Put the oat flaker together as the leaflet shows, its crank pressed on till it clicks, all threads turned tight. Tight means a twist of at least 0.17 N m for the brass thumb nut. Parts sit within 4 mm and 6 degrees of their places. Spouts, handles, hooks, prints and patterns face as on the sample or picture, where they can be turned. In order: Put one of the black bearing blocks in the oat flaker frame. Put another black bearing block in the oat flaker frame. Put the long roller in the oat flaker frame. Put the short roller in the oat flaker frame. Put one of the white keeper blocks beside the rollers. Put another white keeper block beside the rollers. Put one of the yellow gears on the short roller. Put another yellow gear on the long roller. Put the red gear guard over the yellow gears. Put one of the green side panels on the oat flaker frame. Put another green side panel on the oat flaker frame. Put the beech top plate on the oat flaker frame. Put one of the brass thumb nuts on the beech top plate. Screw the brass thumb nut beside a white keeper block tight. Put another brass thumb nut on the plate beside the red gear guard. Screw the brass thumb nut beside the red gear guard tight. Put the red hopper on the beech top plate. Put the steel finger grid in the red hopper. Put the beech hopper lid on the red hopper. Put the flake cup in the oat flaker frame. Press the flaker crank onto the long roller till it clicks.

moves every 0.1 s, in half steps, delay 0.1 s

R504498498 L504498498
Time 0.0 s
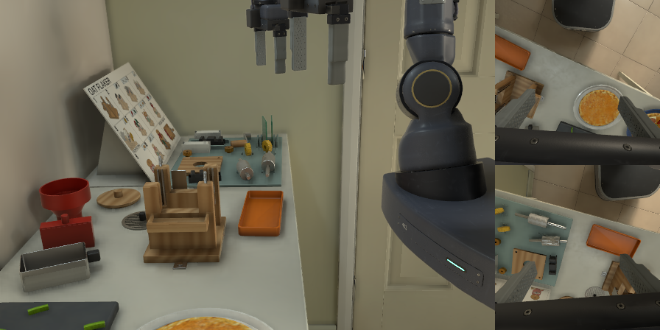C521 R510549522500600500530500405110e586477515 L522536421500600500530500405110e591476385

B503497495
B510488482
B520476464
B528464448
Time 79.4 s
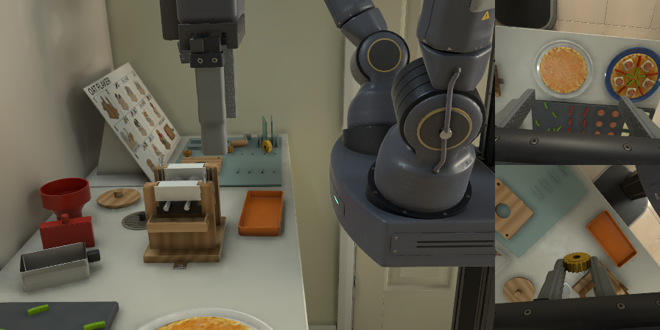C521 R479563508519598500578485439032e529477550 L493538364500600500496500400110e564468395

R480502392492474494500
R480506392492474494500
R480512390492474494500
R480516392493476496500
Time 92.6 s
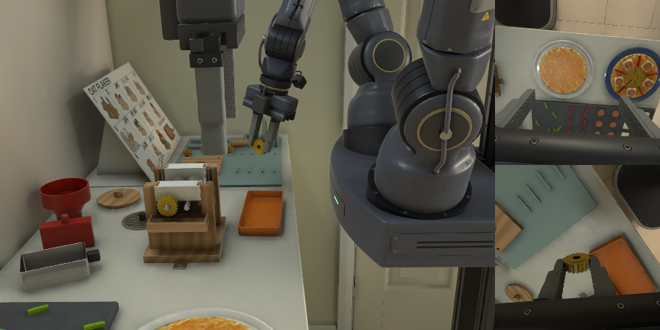C521 R502592514471596502578524442032e542470545 L493538364500600500496500400110e564468395

R488484388506480515500
R488484388508480515500
R488486390508480515500
R488486390508480517500
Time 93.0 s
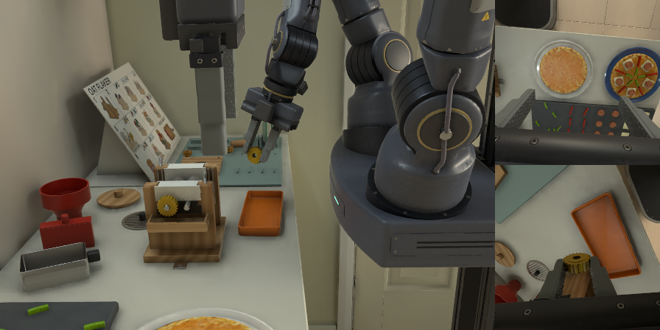C521 R499589490461592502582536456032e533471530 L493538364500600500496500400110e564468395

R484488391510480516500
R483488387510480516500
R481490387510480514500
R478492390510480516500e476530417
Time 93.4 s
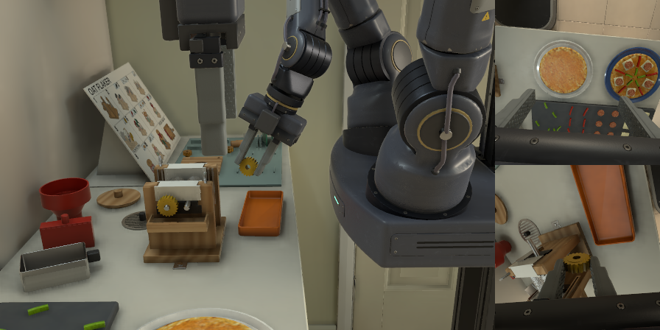C521 R495587467451587503583547470032e527475512 L493538364500600500496500400110e564468395

R474494391512480516500e478534415
R467498395512482516500
R460504401512482514500
R444516411512484514500
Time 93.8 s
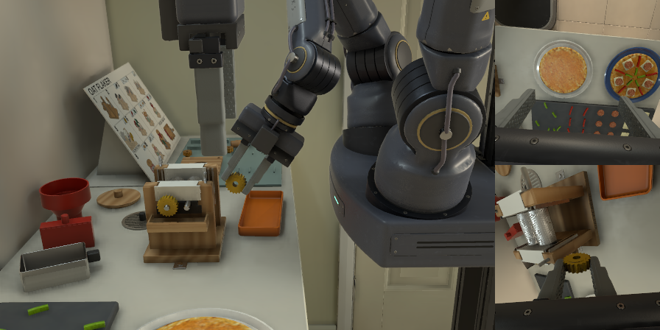C521 R489586444442581503580558486032e523483494 L493538364500600500496500400110e564468395

R430524430509488512500
R424532473506492509500
R426534516503494505500
R450522541500496502500
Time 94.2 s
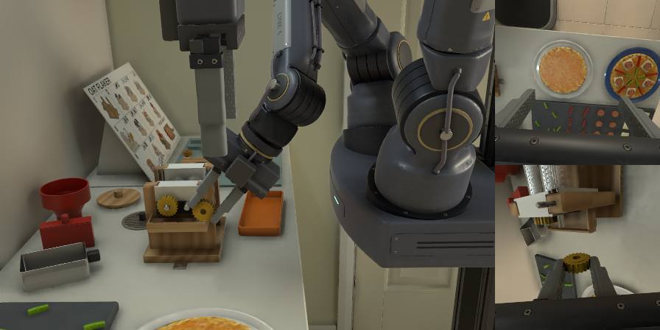C521 R474592432436577504577564497032e518492486 L493538364500600500496500400110e564468395

R481510542
R500500527
hold
hold
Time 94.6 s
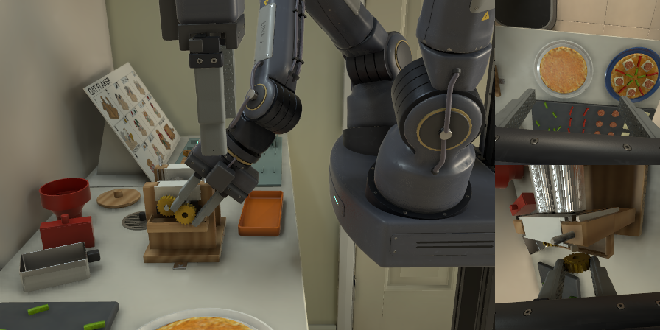C521 R470594439436577502577564498032e517491489 L493538364500600500496500400110e564468395

hold
R501498506
R502496508
R500494510
R501496512
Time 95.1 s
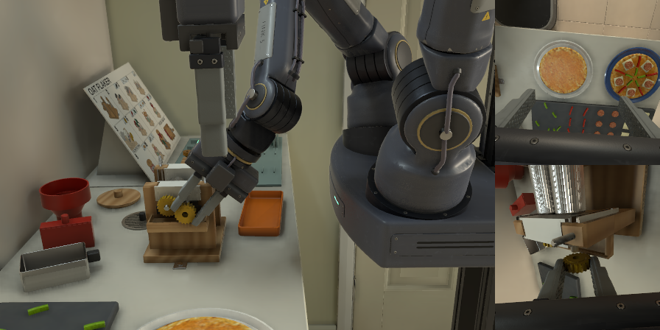C521 R470594439436577503577564498032e517490489 L493538364500600500496500400110e564468395

R503498512
R503498514
R503498514
R501498514
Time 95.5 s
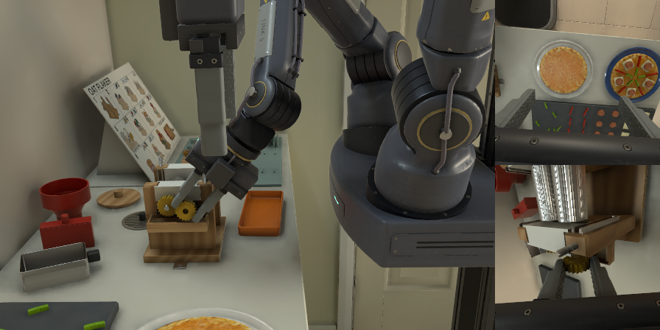C521 R470594442436577502577564497032e517489491 L493538364500600500496500400110e564468395

R501498514
R503498514
R503498514
R503498514
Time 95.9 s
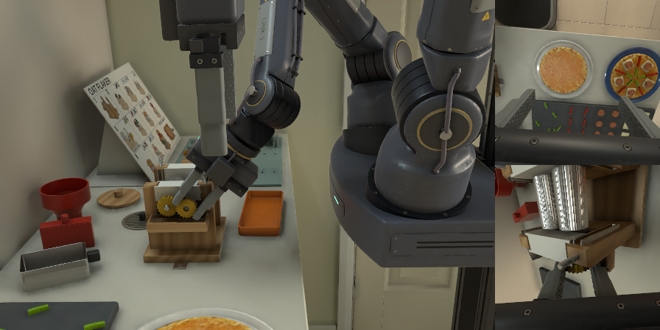C521 R470594444436577503577564498032e517489492 L493538364500600500496500400110e564468395

R503498514
R503498512
hold
R501498506500502502500
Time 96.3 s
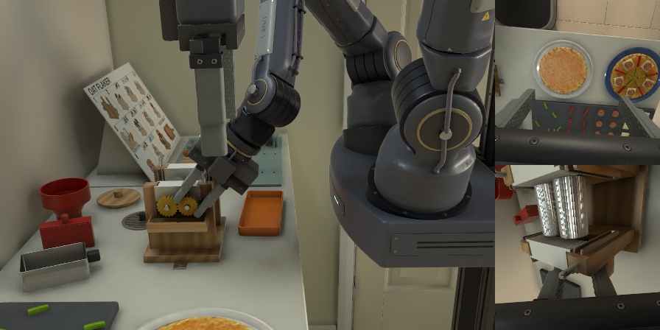C521 R470594446436577502577564497032e517488493 L493538364500600500496500400110e564468395

hold
hold
R502498501500500500500
hold
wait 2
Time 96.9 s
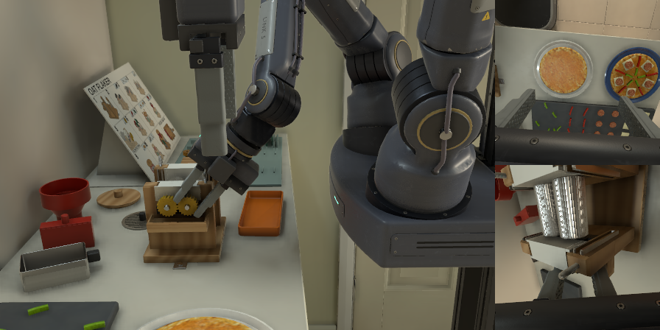C521 R470594446436577502576564497032e517488493 L493538364500600500496500400110e564468395

hold
R503498503500500500510
R503498503500500500507
hold
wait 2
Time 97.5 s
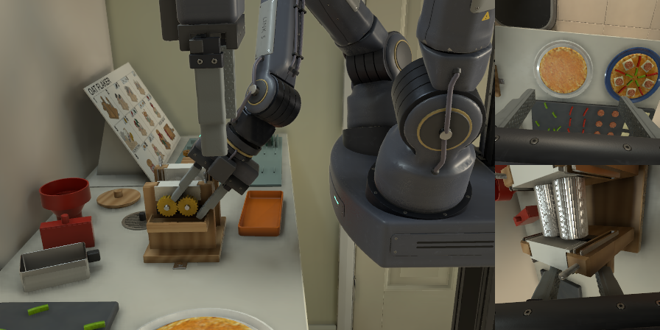C521 R470594446436577502577564497039e517488493 L493538364500600500496500400110e564468395

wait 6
R501498504
hold
hold
hold
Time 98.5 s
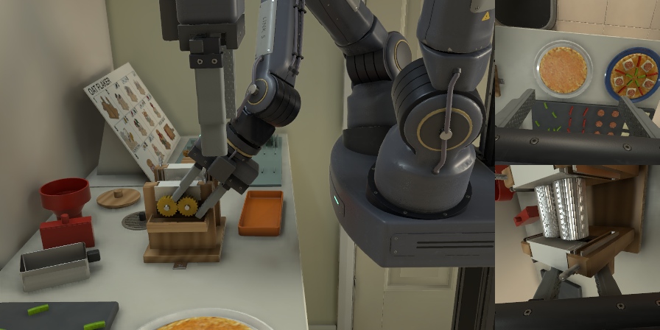C521 R470594446436577502577564497039e517488493 L493538364500600500496500400110e564468395

hold
R511488504 L493500514
R522476505 L480500527500502500500
R536460504 L460504549502508500500
R547446505 L446506566502512501500
R553434514500502500500 L435512579505520503500
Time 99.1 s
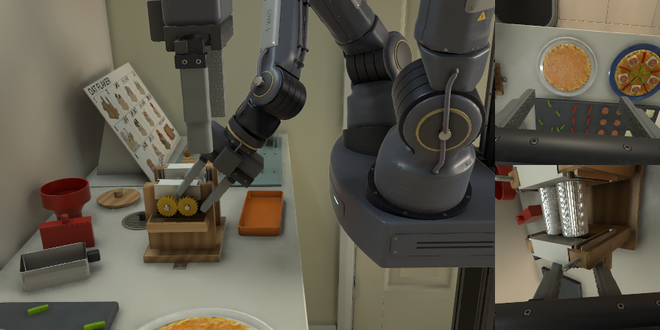C521 R475588446436577502577564497039e522483496 L486539371501600501493501400110e559468396

R553432524498504499500 L431514582505526503500
R549434548494508493500 L428518585507532502500
R542438570491512488500 L428522585507534502500
R532444589488516484500 L428524585507534504500
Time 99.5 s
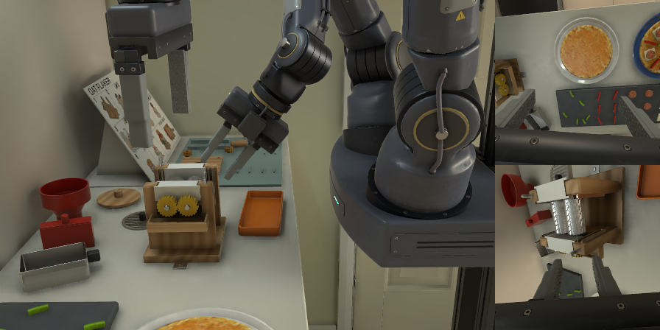C521 R485575453438579502578562492039e531473510 L472542387500600505474505404110e546469399

R527448594488520482500 L427526583506534507500
R521454598487522480500 L429528581506534507500
R519458598487522480500 L432528578505532505500
R516460603487522480500 L431532580506534507500
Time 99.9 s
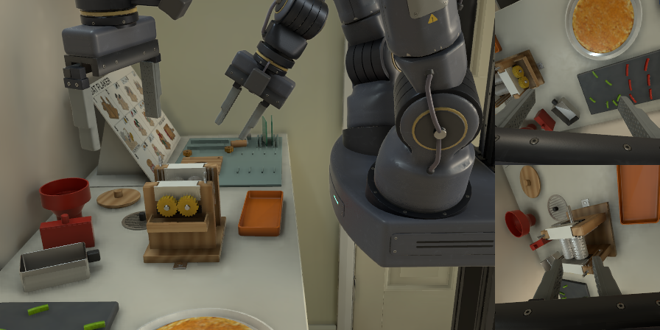C521 R490565472449586502583550476039e542468533 L457548404498600509451507413110e532472403

R514462603487522480500 L431536580506534507460
R513464604490522482500 L433538580506532507460
R513466604491522481500 L434540577506532507460
R513466604491524480500 L434544577506534509500
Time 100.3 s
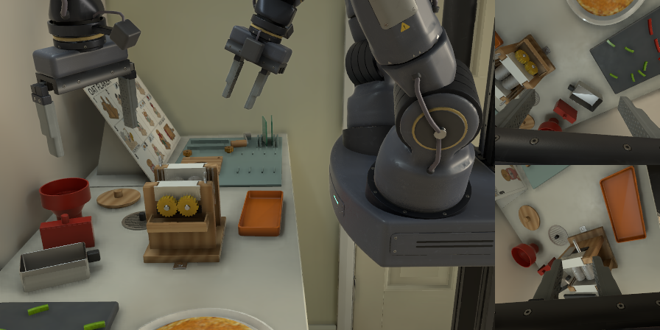C521 R493557493461592501584536459039e559467549 L442556421497599514432508428110e518479408

R510468602491524480500 L436546575506534509500
R508470603493524481500 L437550573506532509460
R509472605495524481500 L437554573506532509460
R509472605495524481500 L441558570507532511460
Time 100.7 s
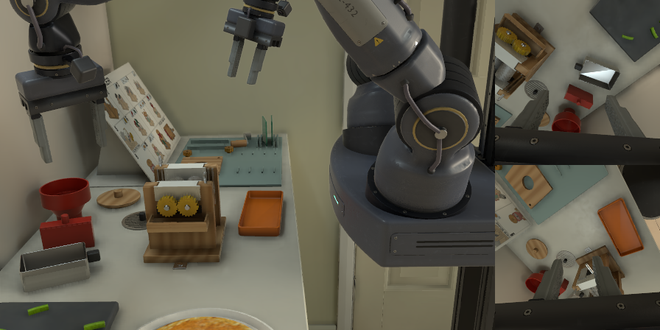C521 R494551515475597501580521444039e573468554 L428566436496598519416507447060e504490414

R507474605496524482500 L444564567505532511500
R507476605498524482500 L451570563504530509500
R507478605497524480500 L457578560504526509500
R509480605498522482500 L467580549504518507500
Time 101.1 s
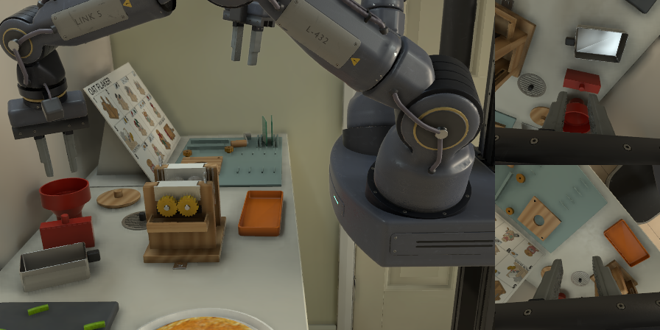C521 R496546537488599501571509430039e577469554 L417581451495597523406503467027e492504420

R511484604500522484500 L475580541503512505500
R514494600501518487500 L486562526
R518506590502512489500 L495544515
R522514556 L501518506
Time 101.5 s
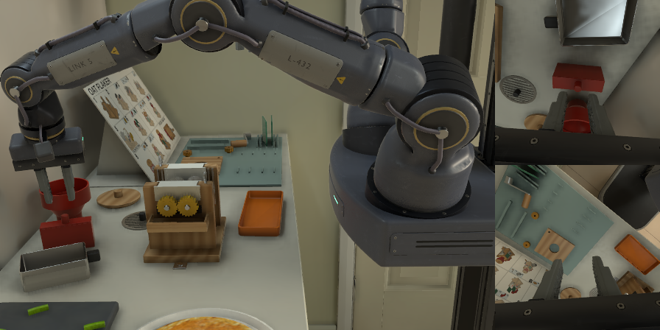C521 R497544558499600500561501421039e575468553 L412596458494597525403501474027e487514424

R523518525
R515512505
L501498498
hold
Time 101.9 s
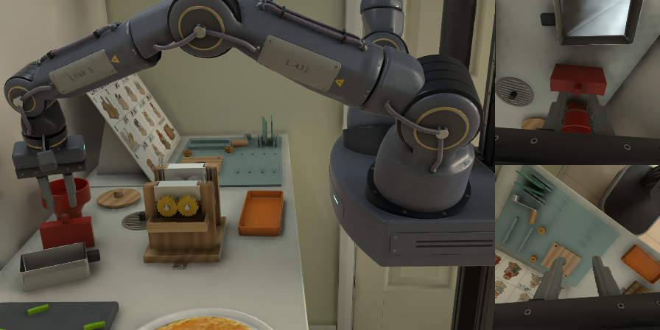C521 R501547564500600501560500420039e576468553 L412597459494597525403501474027e487514424

hold
hold
hold
L503498497
R503498495
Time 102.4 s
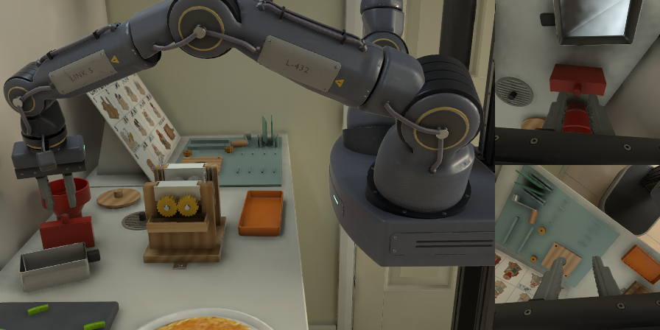C521 R501547563500600501560500420039e576468553 L412597459494597525403501474027e487514424

hold
hold
hold
L502506500
L502514501498500500500
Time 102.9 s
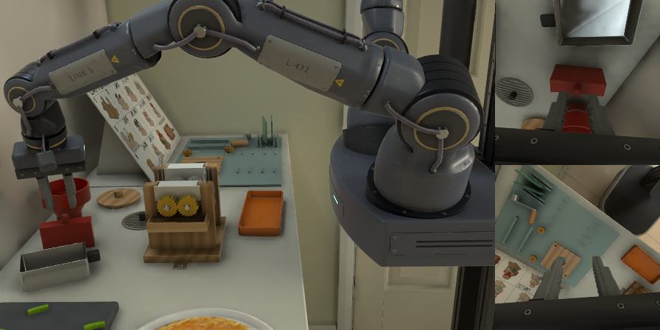C521 R501547563500600501560500420039e576468553 L412597458494597525403501474027e487514424

R501500498 L501526506
L500534510
L499532506
R502498500 L499522504
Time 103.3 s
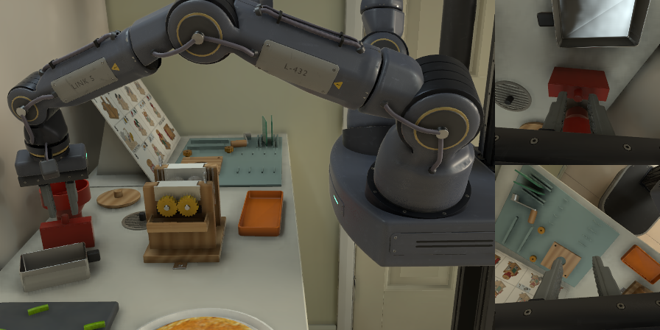C521 R501547563500600501560500420039e576468553 L412603460494597525403500474027e485518425

L500508502
hold
hold
L501498498500500500482
